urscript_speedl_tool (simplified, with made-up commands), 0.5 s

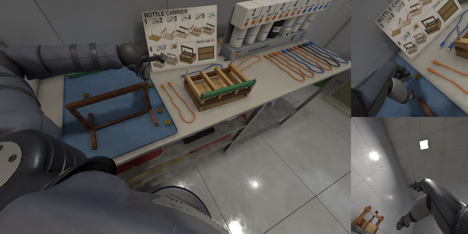R 137 -263 270, 23 2 97, -5 -100 3, 96, tips 15 -12 123, 21 106 124, 4 106 125, -13 107 122, -28 104 102. L -135 425 509, 0 100 4, 8 4 -100, 32, tips 15 -24 124, 20 -70 126, 4 -70 126, -13 -71 121, -27 -73 109. Base. Head 25 55. Camera 524, 0 82 57, 100 0 0

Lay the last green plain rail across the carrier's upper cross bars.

right: speedl(in_tool([0.000, 0.000, 0.000, 0.00, 0.00, 0.00]), a=5)
right: rq_move(0)
right: set_thumb([0.000, 0.000, 0.000])
right: set_index([0.000, 0.000, 0.000])
right: set_middle([0.000, 0.000, 0.000])
right: set_ring([0.000, 0.000, 0.000])
right: set_little([0.000, 0.000, 0.000])
left: speedl(in_tool([-0.207, -0.176, 0.029, 0.09, -0.02, -0.16]), a=5)
left: rq_move(170)
left: set_thumb([0.000, 0.000, 0.000])
left: set_index([0.000, 0.000, 0.000])
left: set_middle([0.000, 0.000, 0.000])
left: set_ring([0.000, 0.000, 0.000])
left: set_little([0.000, 0.000, 0.000])
set_base([0.000, 0.000, 0.000])
set_head([0.00, 0.00])
